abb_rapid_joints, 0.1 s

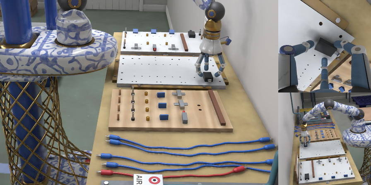R joints -19 59 -37 82 42 53 58, 605 -40 49, 1 1 -100, 2 -100 -1, 57, tips 0 -38 146, 31 17 146, -31 17 146. Torso joints 586. Base. Camera 302 -1434 681, 1 88 -47, 100 0 2
MoveAbsJ [-18.6,59.0,-37.3,82.3,41.6,52.6,58.2], vmax, fine, tool0;
g_MoveTo 56.8;
Set_thumb [0.0,-38.2,145.8];
Set_index [31.2,17.3,146.1];
Set_middle [-30.8,17.4,145.5];
Set_torso [586.2];
Set_base [0.0,0.0,0.0];

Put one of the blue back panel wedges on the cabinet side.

MoveAbsJ [-18.6,55.2,-37.7,84.7,39.4,53.5,54.1], vmax, fine, tool0;
g_MoveTo 69.4;
Set_thumb [0.0,-42.9,146.3];
Set_index [37.0,21.2,145.8];
Set_middle [-36.8,21.4,146.5];
Set_base [0.1,0.0,0.0];
